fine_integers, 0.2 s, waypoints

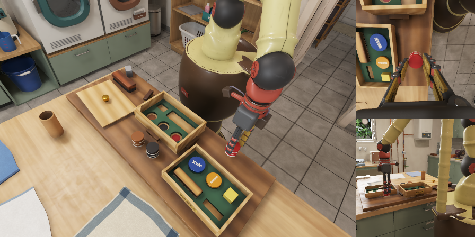R 318 433 986, 0 0 -100, -97 -26 0, 40. Camera 693 616 1505, -40 -52 -76, -84 53 8
31802,43338,98618,24891,-19168,12,4017

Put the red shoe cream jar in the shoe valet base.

32414,42401,101965,25294,-18616,14,3142
